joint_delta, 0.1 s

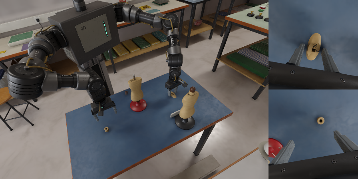R joints 98 32 -124 120 -61 -8 14, 430 -240 122, 0 0 -100, -35 -94 0, 104. L joints 85 20 -126 74 -53 5 -46, 573 236 19, 0 0 -100, -23 -97 0, 46. Torso joints 768. Base. Camera 947 -413 809, -55 44 -71, 70 70 -11

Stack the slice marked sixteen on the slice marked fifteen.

R501500500500500501500500 L492499503493502497495500 B500500500
